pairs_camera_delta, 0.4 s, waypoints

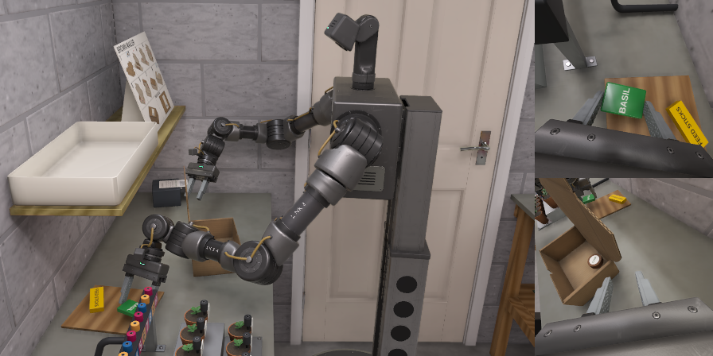R -264 63 1831, -29 86 -41, -92 -13 37, 40. L -350 334 1359, -27 95 -15, -90 -20 38, 69. Camera 871, 1 -93 -37

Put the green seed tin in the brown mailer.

R: position x=+1 y=-1 z=-1 rotation rx=+0.1 ry=+0.0 rz=+0.1 | L: position x=+86 y=-25 z=+27 rotation rx=-6.0 ry=+25.9 rz=+19.1 grip=-5
